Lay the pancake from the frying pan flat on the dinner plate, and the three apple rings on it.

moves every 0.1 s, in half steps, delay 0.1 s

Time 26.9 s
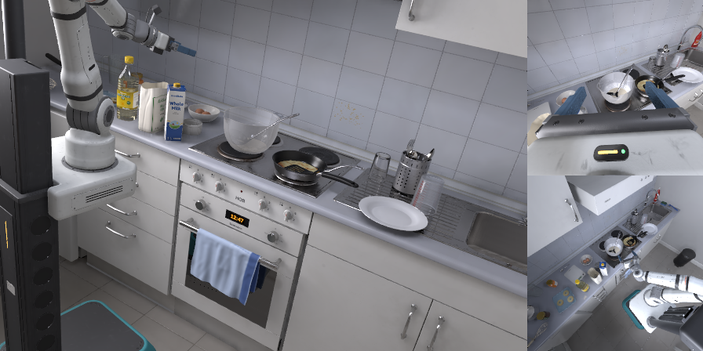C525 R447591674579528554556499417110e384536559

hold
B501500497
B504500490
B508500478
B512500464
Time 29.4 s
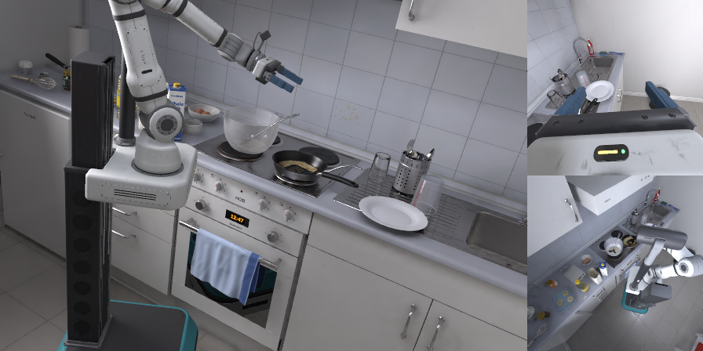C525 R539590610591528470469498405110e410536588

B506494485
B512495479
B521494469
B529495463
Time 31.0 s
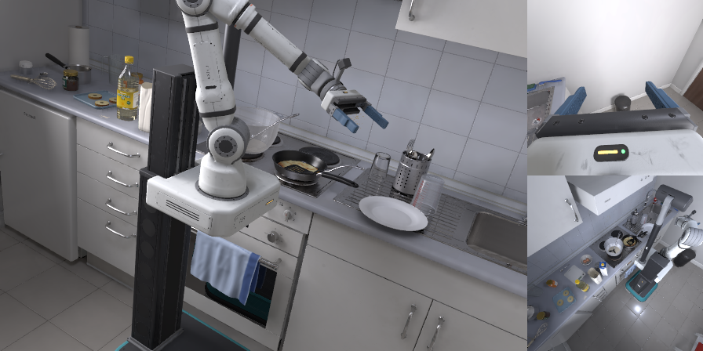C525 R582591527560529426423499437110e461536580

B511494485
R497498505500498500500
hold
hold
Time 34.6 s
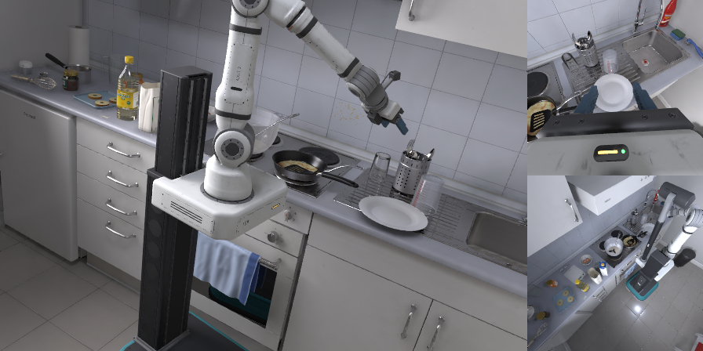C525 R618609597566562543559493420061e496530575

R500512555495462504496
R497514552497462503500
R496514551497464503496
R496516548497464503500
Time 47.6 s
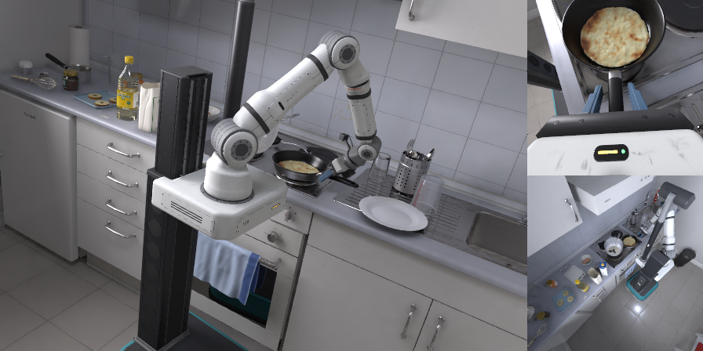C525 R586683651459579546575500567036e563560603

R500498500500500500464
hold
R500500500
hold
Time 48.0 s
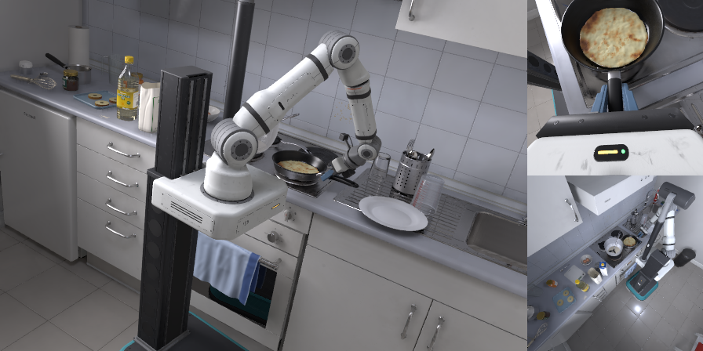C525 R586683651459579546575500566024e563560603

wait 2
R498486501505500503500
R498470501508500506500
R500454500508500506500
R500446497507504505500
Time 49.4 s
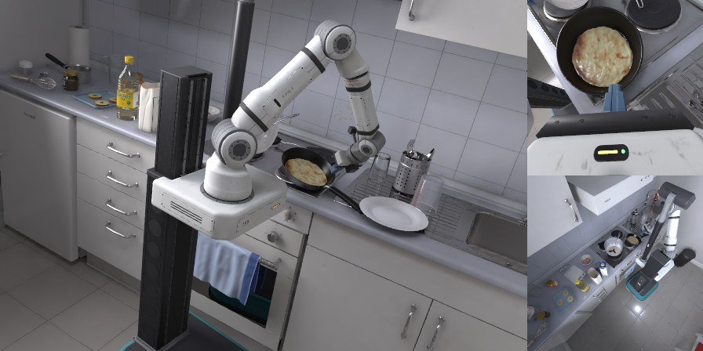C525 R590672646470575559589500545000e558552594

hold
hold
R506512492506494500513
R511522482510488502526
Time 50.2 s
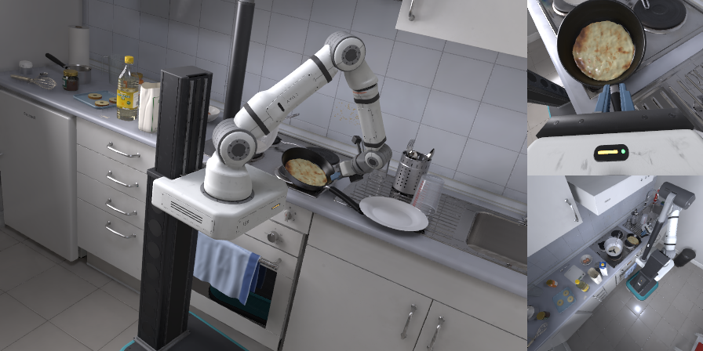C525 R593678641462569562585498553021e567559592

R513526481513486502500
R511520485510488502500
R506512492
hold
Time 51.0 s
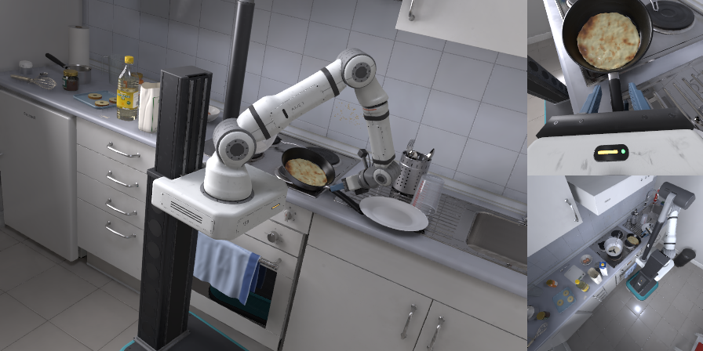C525 R596684637454562564578494562050e576569590

R490524513508490503500
R490524513505492503500
R489522512504496502500
R491518511
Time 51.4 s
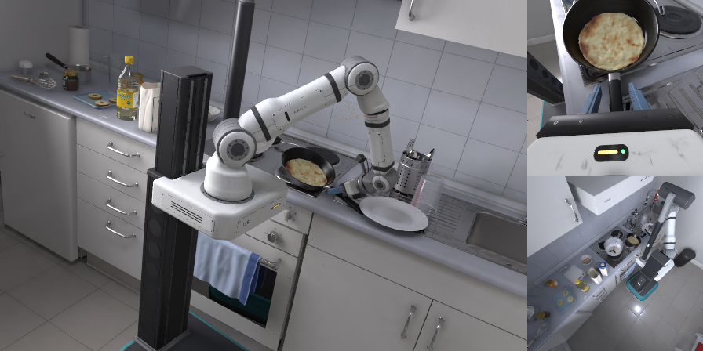C525 R594689640449558564574492567050e579574592

R494510505
hold
hold
R500500500500500500460
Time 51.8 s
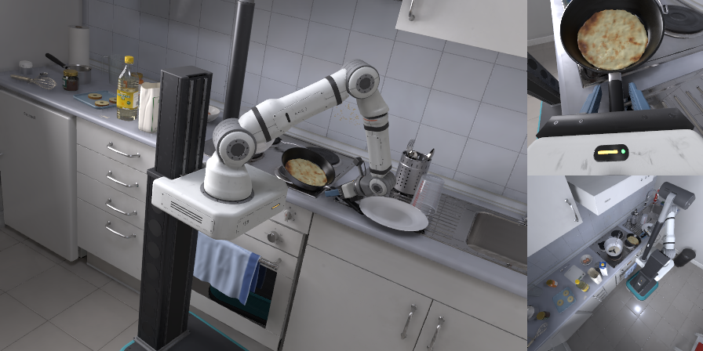C525 R593691641448557564574492567050e581576593

R500500500500500500460
R498500501500500500460
R500500500500500500460
R500500500500500500462
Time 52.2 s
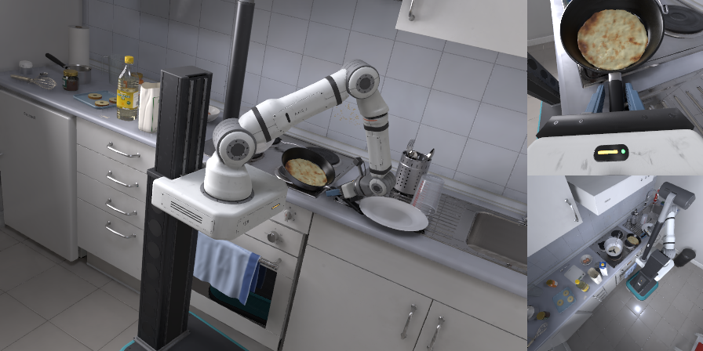C525 R593691641448557564574492567033e581576593

hold
hold
hold
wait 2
R493498501500506500500
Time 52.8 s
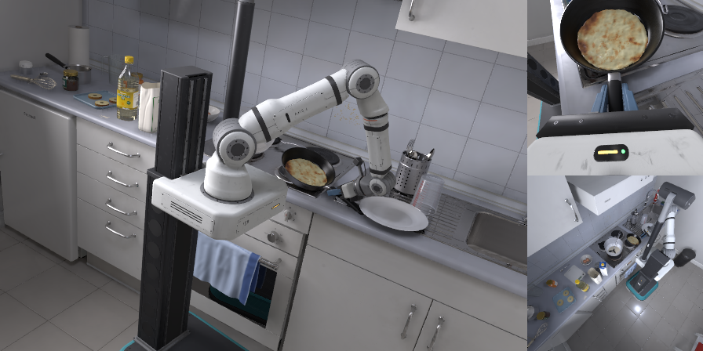C525 R593691641448557564574492567024e581576593

R484494503500512500500
R481492506500514500500
R481492506500512500500
R483490504499512498500
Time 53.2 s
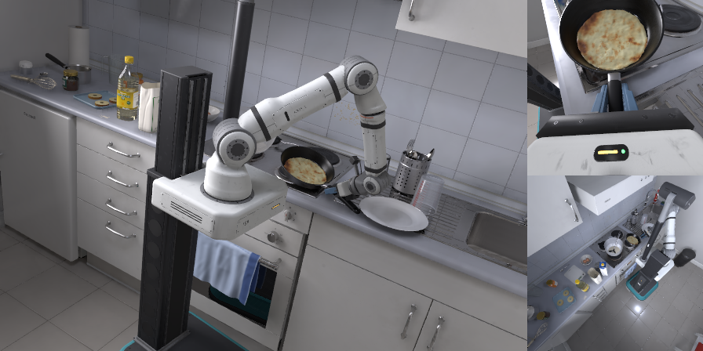C525 R589690642455557569580492560024e578572593

R484484506494510500500
R485478507490506498500
R490478506487504498500
R491478505486504496500
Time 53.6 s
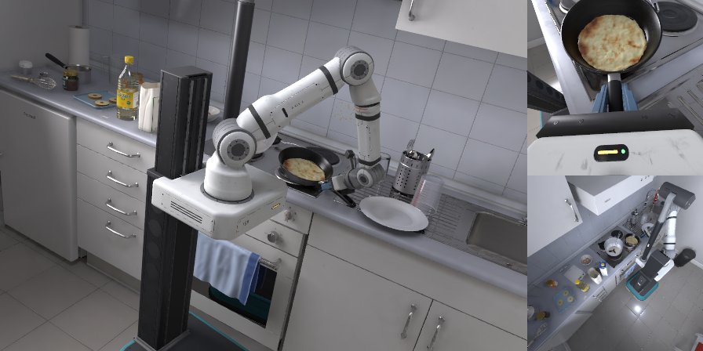C525 R587687643460562568583494555024e574567593

R490476506486504496500
R490476506487502498500
R491474505490502501500
R494476505494502502500
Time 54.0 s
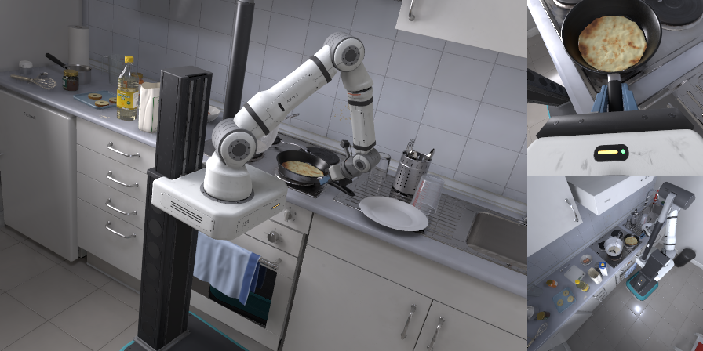C525 R585682644465573559585498553024e564558596

R494482505496502501500
R495488504
hold
hold
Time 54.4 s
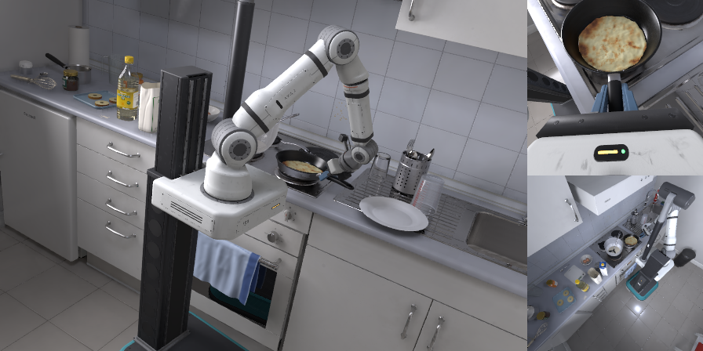C525 R584680645465575557585500553024e561555596

hold
R508478493503510503500
R515462487503520503500
R520468480504528502500
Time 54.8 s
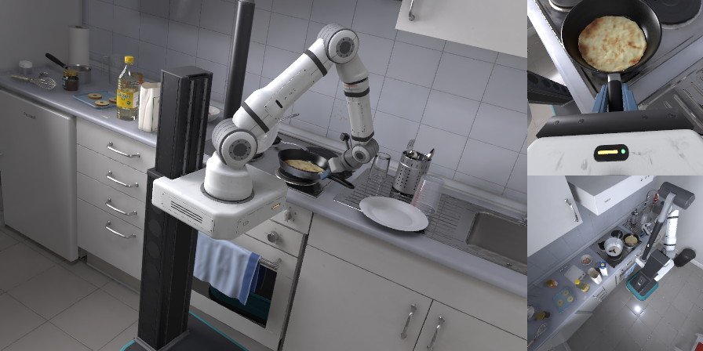C525 R586677643470575559589500546024e558553594

R523484478504532502500
R526494478503532503500
R526496478503532503500
R526496475504532502500
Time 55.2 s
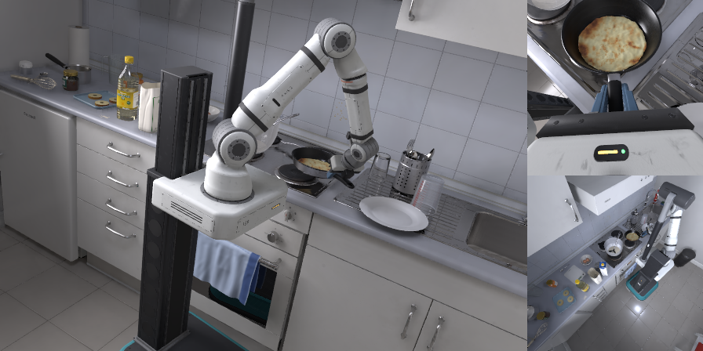C525 R591675639485575564598500522024e556550589

R526496475504532502500
R528496474504532502500
R528496474503532500500
R526498475503532500500
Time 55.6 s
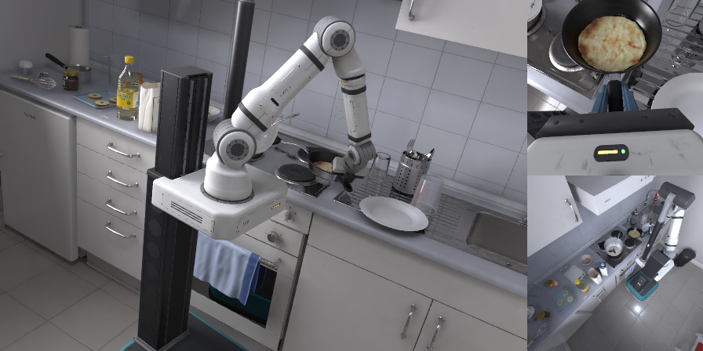C525 R597675634500575566600501499024e555549587

R523500478503528500500
R520504483504522502500
R514508488504514502500
R505506493504508499500
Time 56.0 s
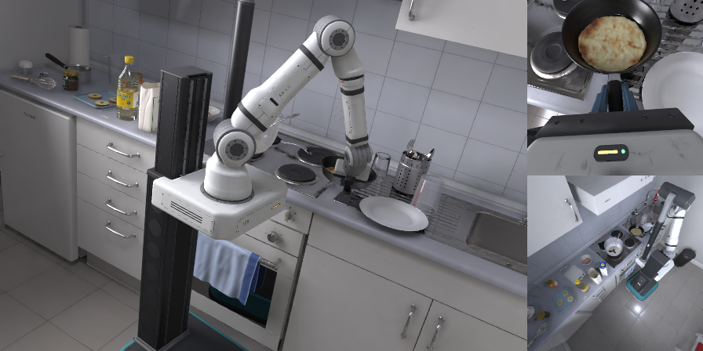C525 R602677629513575565598502478024e555549584

R500500497
hold
hold
hold
R500496500503500497500
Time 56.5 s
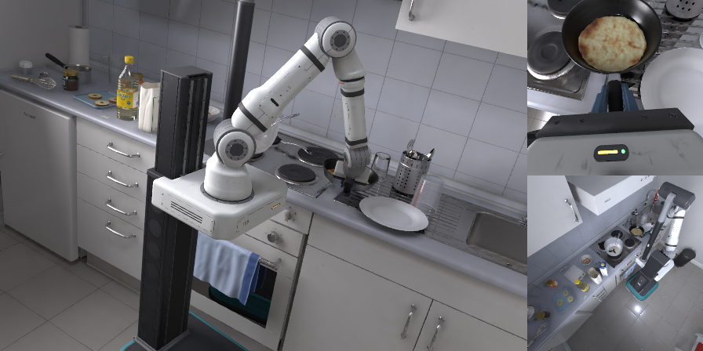C525 R602677629514575564597501477024e556549584

R499502498
R499516496506498498500
R501526492504496499500
R503528492
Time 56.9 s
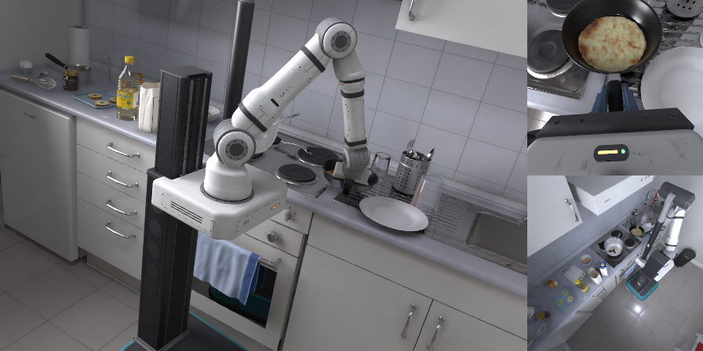C525 R602679628515575565597500478024e557550584

R499524496500498500500
R497518497497498500500
R499512498494498500526
R499508498494500502500
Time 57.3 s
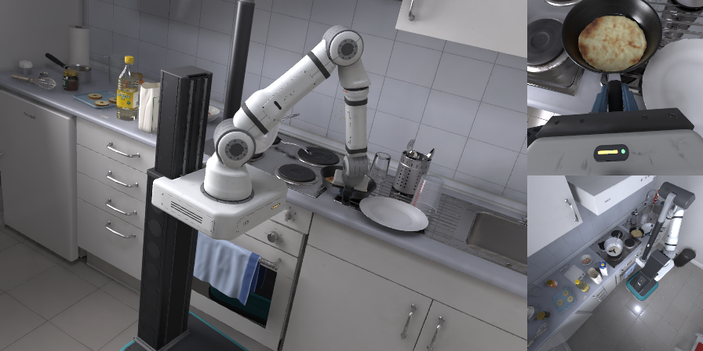C525 R602686627514576563598499479024e562554585

hold
hold
hold
hold
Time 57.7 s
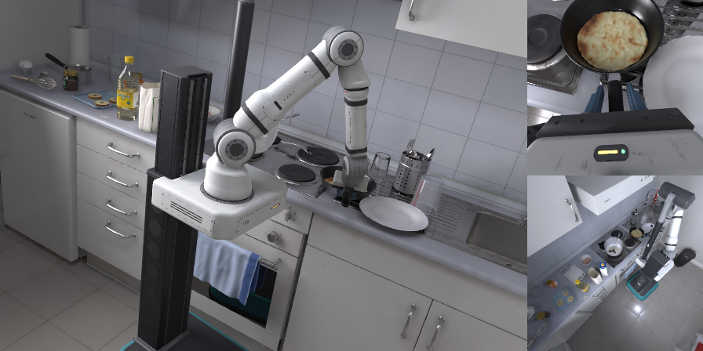C525 R602686627513577562598500479049e562554585

hold
hold
R498470489
R497442481500498500500
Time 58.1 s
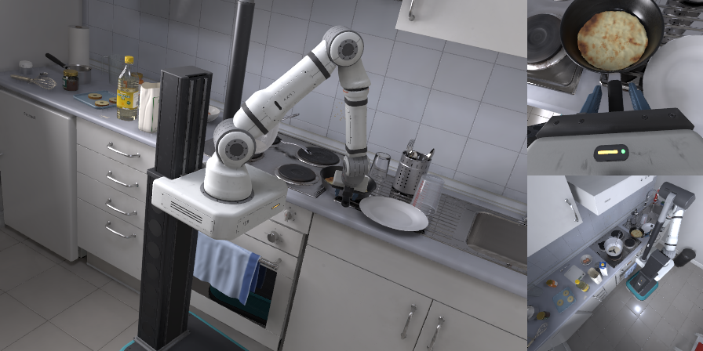C525 R602684626513577562598500479050e560552584

R502440493500488500500
R511458516498476501500
R522480531497468500500
R524494537497464500497
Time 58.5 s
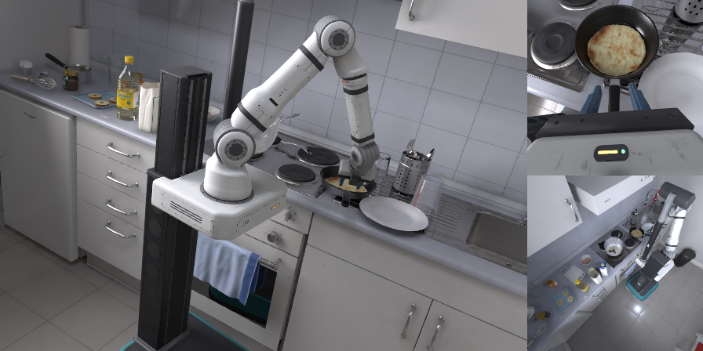C525 R604674628504578562600500494050e555549584

R524502537498462501500
R525504539498462501500
R525504539499462498500
R525504539499464498500
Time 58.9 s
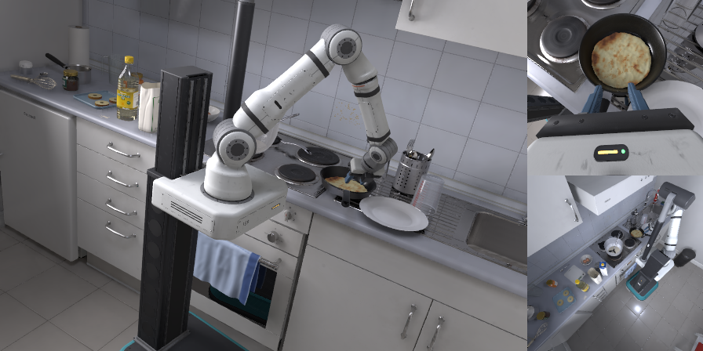C525 R609675636488579560598501520047e561553588

R524504537499464498500
R526506536499464498500
R526506536499464498500
R523510533499466498500
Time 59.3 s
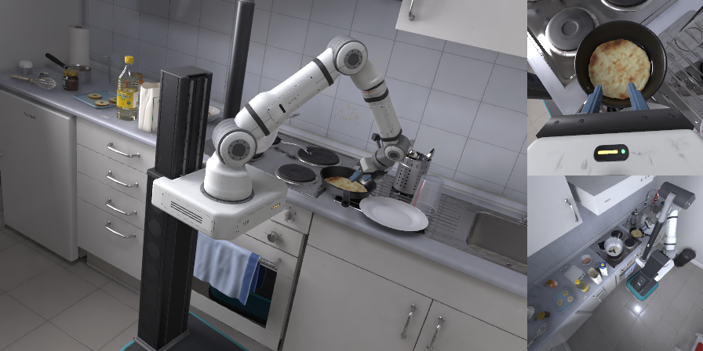C525 R615676644471580552587500549047e570563596

R518514527499472498500
R514516520500482500500
R508510509500490500500
hold
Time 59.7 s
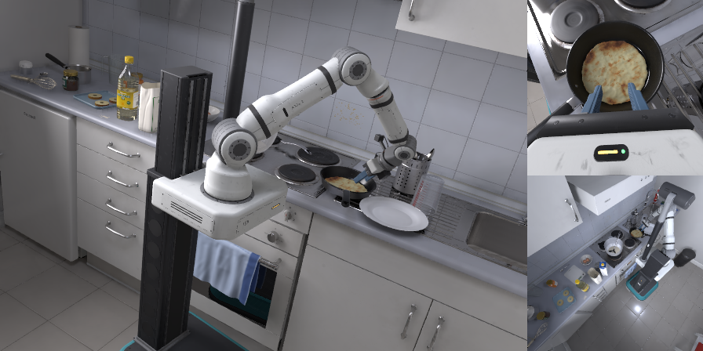C525 R618679649464581546579500561047e574569599

hold
hold
R500522497497500497500
R499544496493498495500
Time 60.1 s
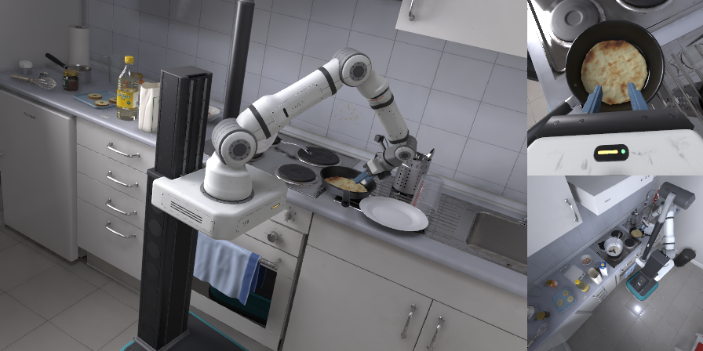C525 R618681648464582545579500562047e575570600

R498552494492496494500
R499548496495498494500
R499538496497500497500
R500528497
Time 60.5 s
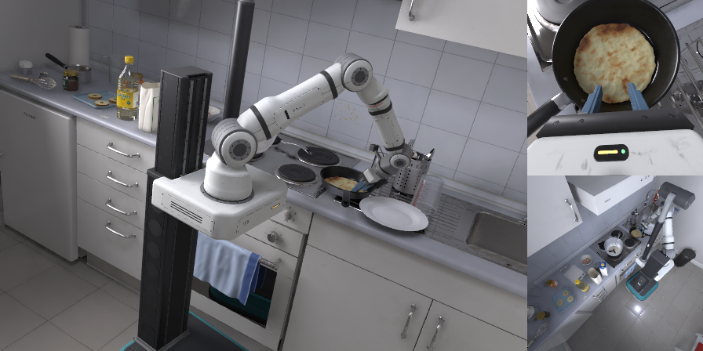C525 R618691648466585541577500563047e577575602

R500514500
hold
hold
hold
R500504500500500500497
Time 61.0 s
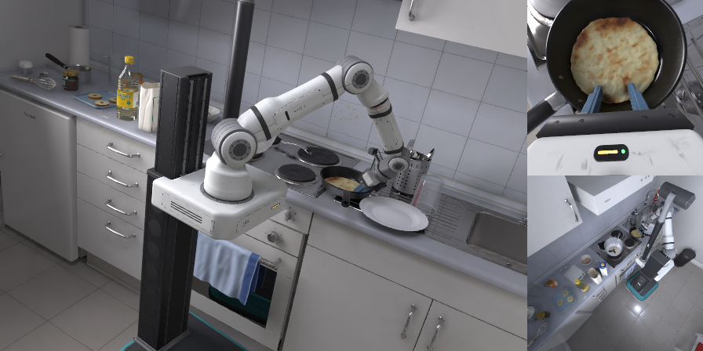C525 R618692648466585542578500563047e578575602

hold
hold
hold
R500504500499498498497
hold
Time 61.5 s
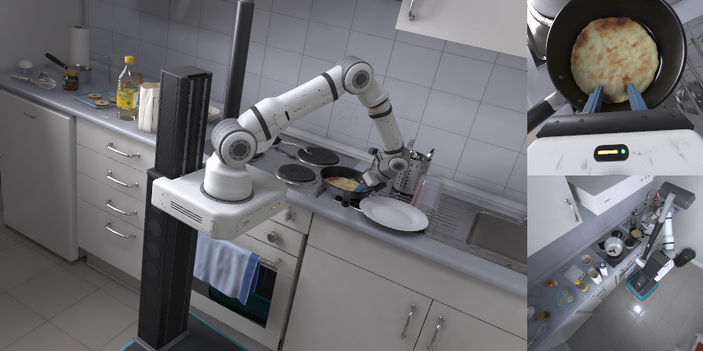C525 R618692647466585541577500563041e578576602

R500504500500500500497
hold
R500504500500500500497
hold
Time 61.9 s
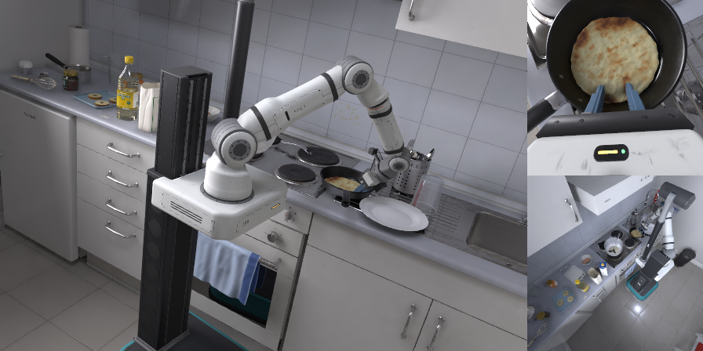C525 R618692647466585541577500564036e578576602

R498504501500500500497
hold
R500504500500500500497
hold
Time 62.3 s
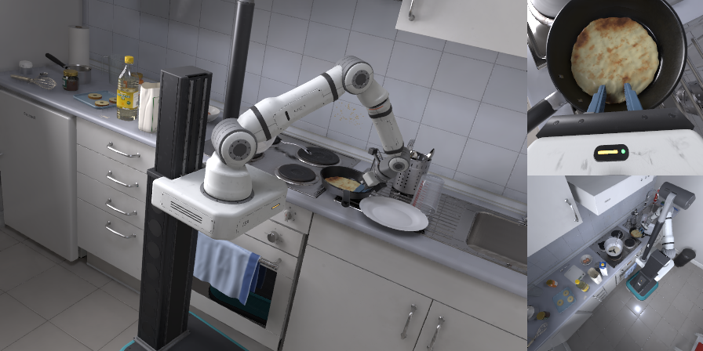C525 R618692647466585541577500564030e578576602

R500504500500500500497
hold
R498504501500500500497
hold
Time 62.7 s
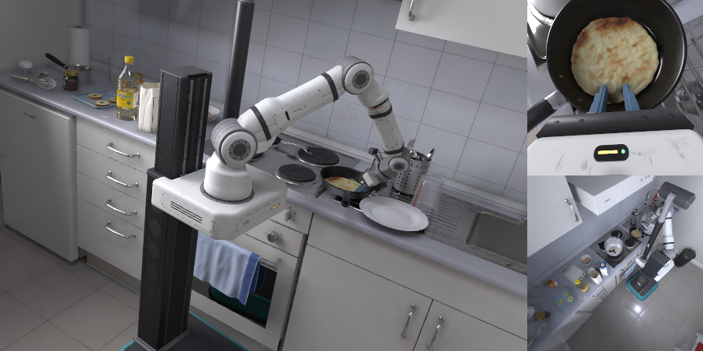C525 R618692647466585541577500564025e578576602

R498504501499500498497
hold
R500504500500500500497
hold
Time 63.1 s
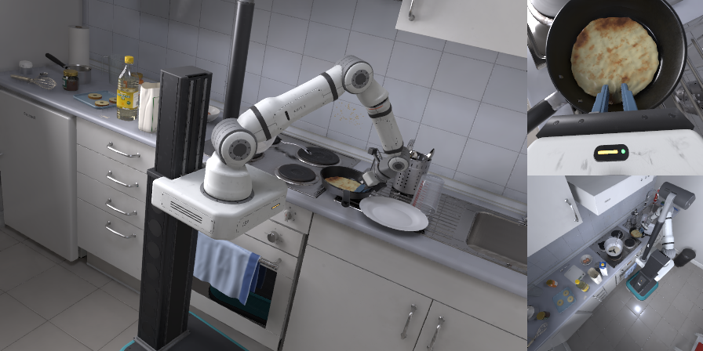C525 R618692648467585541577499564019e578575602

R500504500498500501497
hold
R498504501500500500497
hold
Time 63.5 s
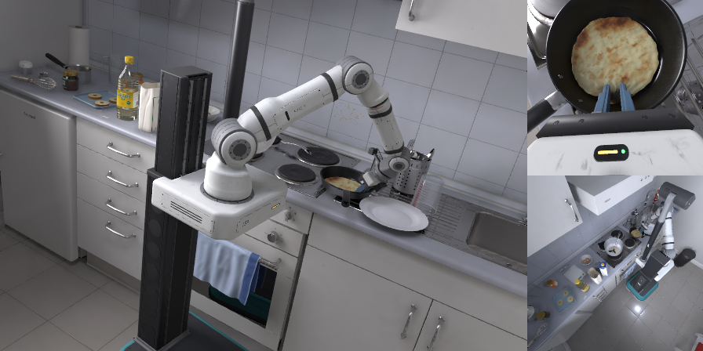C525 R618692648466585541577500564014e578576602

R499504498500500500497
hold
R500504500500500500497
hold
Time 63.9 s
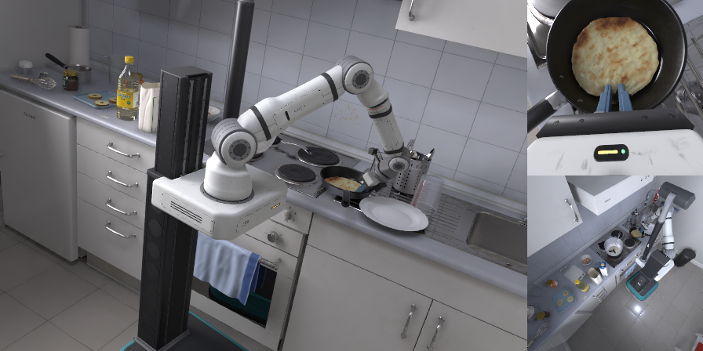C525 R618692647466585541577500564008e578576602

R498504501500500500497
hold
hold
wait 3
R500484500
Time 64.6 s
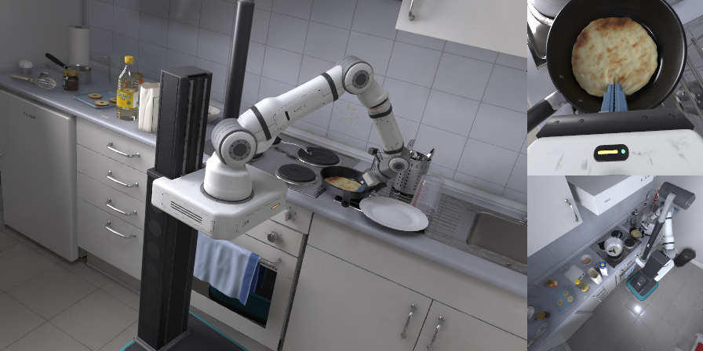C525 R618692647466585541577500563001e578575602

R500462500
R500446497
R503444495
R506448495
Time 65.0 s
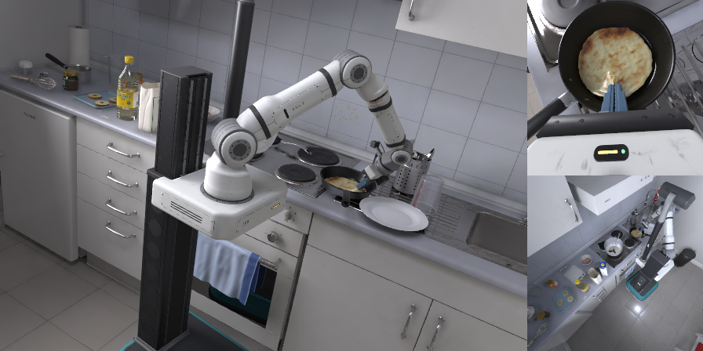C525 R618684647466585541577500563001e575571601

R506456495
R502474496
hold
R500500500
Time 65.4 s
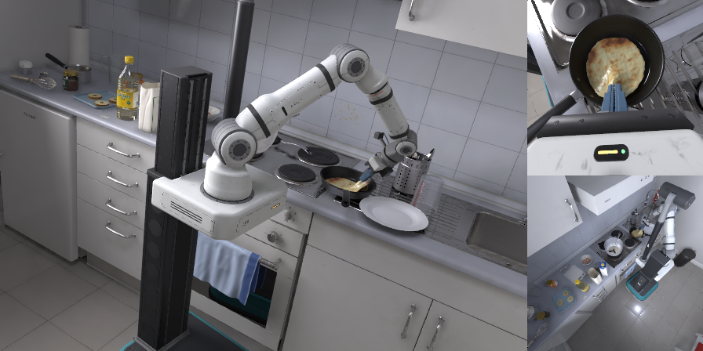C525 R619677646466585541577500563001e572567599

hold
R500498500
R506496492501500502500
R522492476503500503500
R533490461507500505500
